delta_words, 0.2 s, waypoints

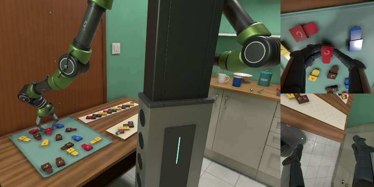R 212 326 986, -17 83 53, 25 -48 84, 126, tips 0 -75 146, 12 74 147, -12 74 147. L -506 544 935, 0 100 0, 79 0 62, 28, tips 0 23 146, 12 -22 147, -12 -22 147. Base. Camera 570, 1 31 95, 100 -5 0

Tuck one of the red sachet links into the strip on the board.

R right 0 tipaway 0i500500500m500500500 L right 12 up 23 away 3 cw 3 close 14t500496499i500503499m500503499 B500500500
